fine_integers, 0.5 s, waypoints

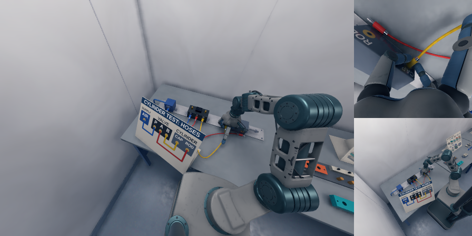R 530 -9 850, 8 -1 -100, 9 100 -1, 17, tips 0 -18 157, 125 0 137, 0 18 157, -126 0 136. Base. Camera 11 185 1544, 57 18 -80, 30 -96 0
52989,-943,84999,1360,30625,-163,1669,0,-1768,15687,12524,0,13667,0,1801,15724,-12610,0,13608,0,0,0

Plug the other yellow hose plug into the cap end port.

48366,-3156,89229,-349,31255,-42,1837,0,-1903,15719,12486,0,13705,0,1887,15714,-12515,0,13702,8,0,-2
